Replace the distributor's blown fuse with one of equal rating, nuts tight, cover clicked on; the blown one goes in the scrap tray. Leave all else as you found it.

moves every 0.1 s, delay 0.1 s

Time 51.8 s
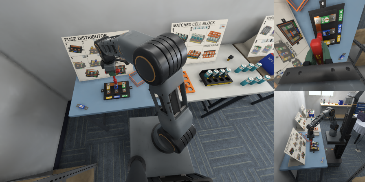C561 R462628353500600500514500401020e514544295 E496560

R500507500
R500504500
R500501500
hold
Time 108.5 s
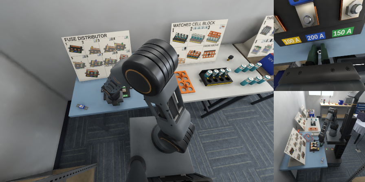C561 R467661317500600500599500514012e508543288 E496560

R500500500500500500514
hold
hold
hold
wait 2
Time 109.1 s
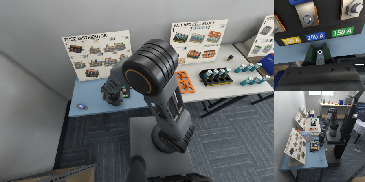C561 R467661317500600500599500515026e508543288 E496560

hold
hold
R500492502
R499482506
R498473515
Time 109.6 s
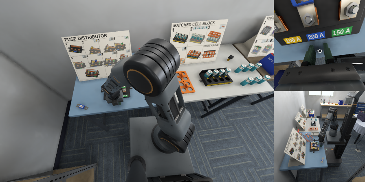C561 R467659318500600500599500515026e509543288 E496560

R497471524
R496478532
R496488535
R497502528
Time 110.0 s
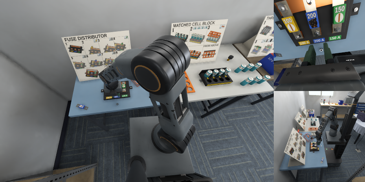C561 R465648331500600500599500514026e513542289 E496560

R498511517
R499513508
R499511502
R500506500
